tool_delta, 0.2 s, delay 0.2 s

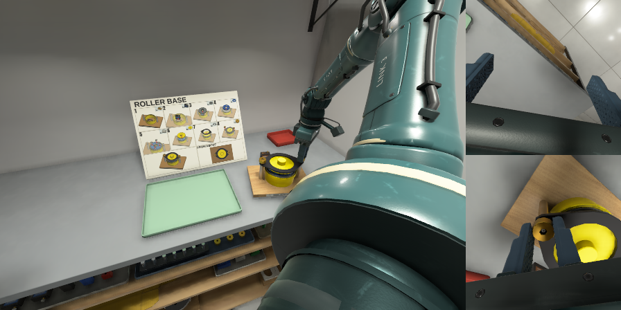R 244 381 537, 0 100 0, -59 0 -81, 24. L -372 172 116, 0 100 0, -67 0 -74, 110. Base. Head -48 35. Camera 495, 0 57 82, 100 0 0

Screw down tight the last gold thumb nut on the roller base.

R501501501500500522515 B500500500
